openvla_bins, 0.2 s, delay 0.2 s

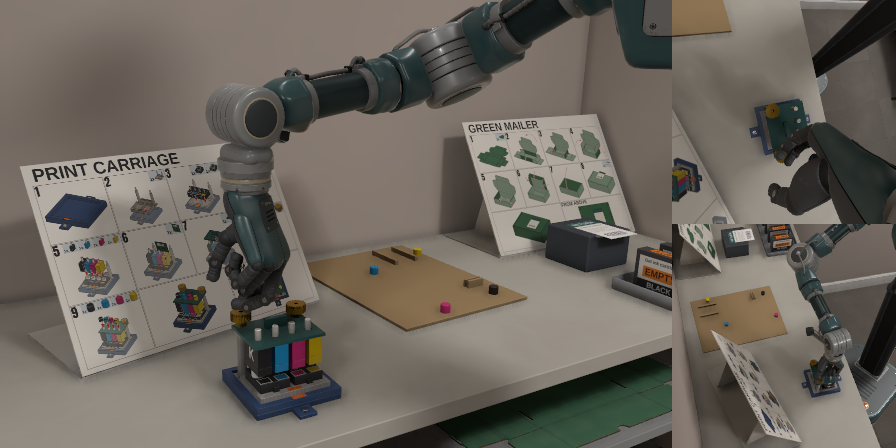R -135 78 884, -58 71 41, 74 66 -9, 31, tips 15 23 124, 24 70 125, 6 70 126, -10 40 66, -21 39 59. Base. Camera 445, 1 -97 -26

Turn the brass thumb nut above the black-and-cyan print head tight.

128 128 128 128 126 128 83 128 128 128 128 128 128 128 128 128 128 128 128 128 128 128 128 128 128
